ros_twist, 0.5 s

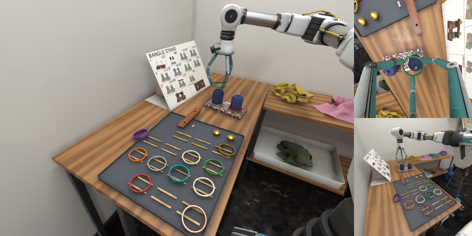R 508 -413 139, 0 1 -100, 63 -78 -1, 60, tips 0 -35 199, 32 18 199, -32 18 199. Camera 270 389 485, 42 -71 -56, -85 -52 1

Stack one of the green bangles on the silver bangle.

twist: {linear: {x: 0.001, y: -0.009, z: 0.001}, angular: {x: 0.00, y: 0.00, z: 0.00}}
gripper: {position: 0.045}
thumb: {thumb_x: 0.000, thumb_y: 0.000, thumb_z: 0.000}
index: {index_x: 0.000, index_y: 0.000, index_z: 0.000}
middle: {middle_x: 0.000, middle_y: 0.000, middle_z: 0.000}
